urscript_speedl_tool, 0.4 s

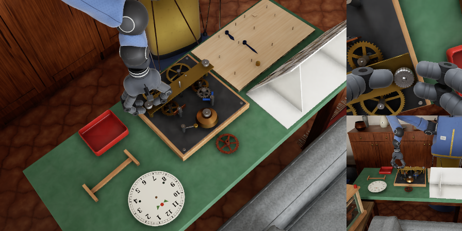R -179 1017 686, 0 100 0, -95 0 -31, 27, tips 0 -26 159, 15 24 160, -15 24 160. Camera 1929, -8 84 53, 100 10 0

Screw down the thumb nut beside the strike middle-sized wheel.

speedl(in_tool([0.002, 0.003, -0.001, 0.00, 0.00, -1.75]), a=5)
rq_move(209)
set_thumb([0.000, 0.000, 0.000])
set_index([0.000, 0.000, 0.000])
set_middle([0.000, 0.000, 0.000])
